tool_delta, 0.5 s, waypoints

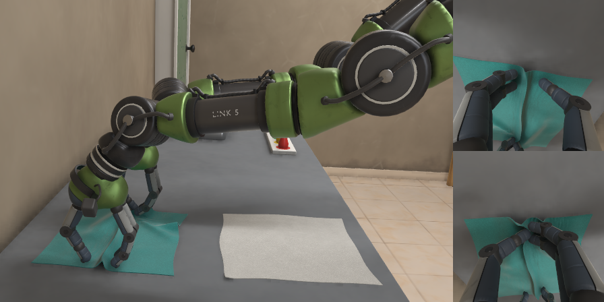R -165 381 861, 1 100 0, 99 -1 -10, 0, tips 0 -5 142, 12 8 145, -12 6 144. L -186 379 666, 1 100 0, -100 1 0, 34, tips 0 25 145, 12 -26 147, -12 -26 147. Base. Camera 397, 1 28 96, 100 -5 0

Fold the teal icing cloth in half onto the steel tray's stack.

R500499501500500500500t500521487i500482491m500484492 L500499504501500500466t500478493i500517496m500519495 B500500500
